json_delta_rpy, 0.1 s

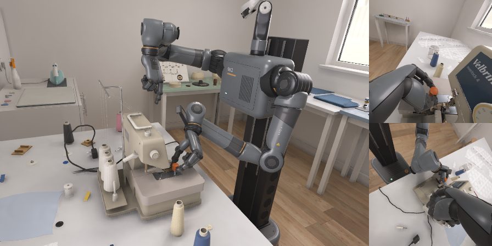R 521 -90 1068, 22 -52 -83, -16 82 -55, 0, tips 35 77 95, 30 110 121, 6 40 65, -13 38 60. L 509 166 865, 72 5 -69, 21 -97 15, 6, tips 17 -31 123, 25 -63 125, 6 -45 64, -14 -43 56. Base. Camera 849 767 1312, -47 -79 -38, -87 49 6

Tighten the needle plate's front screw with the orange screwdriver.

{"left": {"position": {"x": -0.1, "y": 0.1, "z": -0.3}, "rotation": {"roll": 0.1, "pitch": 0.3, "yaw": -3.6}, "grip": 0.00}}
